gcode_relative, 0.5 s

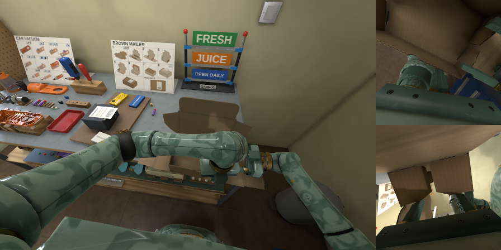R 405 -104 859, 3 99 -14, -100 3 0, 70. L 324 -59 852, -2 1 -100, 18 -98 -1, 0. Base. Head 8 50. Camera 155 11 1336, 64 9 -77, 14 -99 0

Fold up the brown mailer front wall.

T1 G91 G1 X-0.3 Y-0.2 Z-2.4
T2 G91 G1 X-4.1 Y0.5 Z5.8
